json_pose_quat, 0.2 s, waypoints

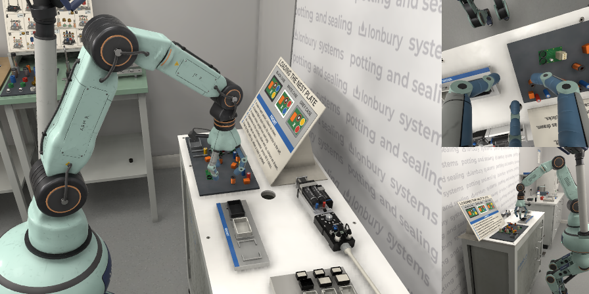R 401 128 89, -2 0 -100, 71 71 -2, 61, tips 0 -39 147, 33 19 146, -34 19 147. Base. Camera 185 -920 845, 17 83 -53, 98 -20 0
{"arm": {"position": [0.401, 0.128, 0.089], "rotation": [0.009, -0.383, -0.924, 0.006], "gripper": 0.061, "thumb": [0.000, -0.039, 0.147], "index": [0.033, 0.019, 0.146], "middle": [-0.034, 0.019, 0.147]}, "base": [0.000, 0.000, 0.000]}

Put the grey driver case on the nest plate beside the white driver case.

{"arm": {"position": [0.394, 0.180, 0.089], "rotation": [0.012, -0.317, -0.948, 0.004]}}
